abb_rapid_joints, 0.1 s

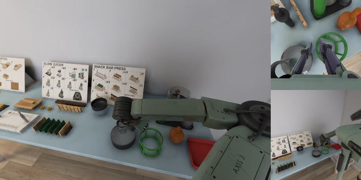R joints 32 103 -84 140 -101 99 122, 576 168 117, 47 -12 -87, -24 -97 0, 23. Torso joints 617. Base. Camera 235 39 604, 73 36 -58, 45 -90 0
MoveAbsJ [31.8,103.5,-83.6,140.2,-100.9,99.4,121.8], vmax, fine, tool0;
g_MoveTo 23.4;
Set_torso [617.2];
Set_base [0.0,0.0,0.0];

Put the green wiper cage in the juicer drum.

MoveAbsJ [31.4,102.5,-87.0,140.7,-103.9,98.3,123.0], vmax, fine, tool0;
g_MoveTo 20.9;
